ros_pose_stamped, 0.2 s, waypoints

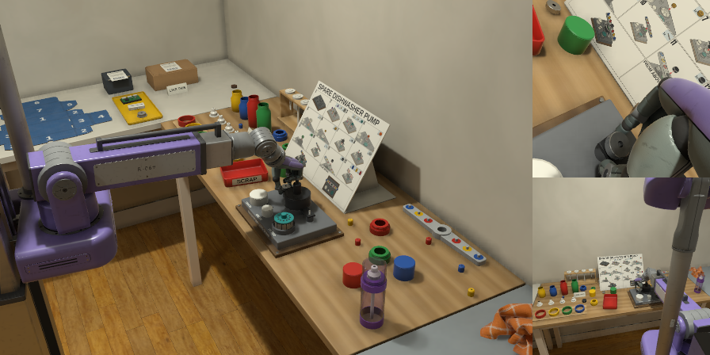R 667 135 914, 0 -2 -100, 84 55 -1, 14, tips 15 24 122, 15 69 123, 6 36 86, -9 31 78, -19 33 70. Base. Camera 207 -1366 1856, 22 84 -50, 96 -28 -5
pose: {position: {x: 0.6666, y: 0.1348, z: 0.9137}, orientation: {x: 0.477, y: 0.879, z: -0.008, w: 0.003}}
gripper: {position: 0.0136}
thumb: {thumb_x: 0.0150, thumb_y: 0.0243, thumb_z: 0.1221}
index: {index_x: 0.0151, index_y: 0.0694, index_z: 0.1230}
middle: {middle_x: 0.0063, middle_y: 0.0364, middle_z: 0.0864}
ring: {ring_x: -0.0085, ring_y: 0.0313, ring_z: 0.0779}
little: {little_x: -0.0186, little_y: 0.0326, little_z: 0.0704}
base: {forward: 0.0000, left: 0.0000, turn_left: 0.000}

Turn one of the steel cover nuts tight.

pose: {position: {x: 0.6680, y: 0.1343, z: 0.9141}, orientation: {x: 0.292, y: 0.956, z: 0.000, w: 0.000}}
gripper: {position: 0.0060}
thumb: {thumb_x: 0.0150, thumb_y: 0.0293, thumb_z: 0.1221}
index: {index_x: 0.0161, index_y: 0.0624, index_z: 0.1221}
middle: {middle_x: 0.0063, middle_y: 0.0368, middle_z: 0.0873}
ring: {ring_x: -0.0083, ring_y: 0.0316, ring_z: 0.0774}
little: {little_x: -0.0184, little_y: 0.0329, little_z: 0.0712}
base: {forward: 0.0007, left: 0.0011, turn_left: 0.000}
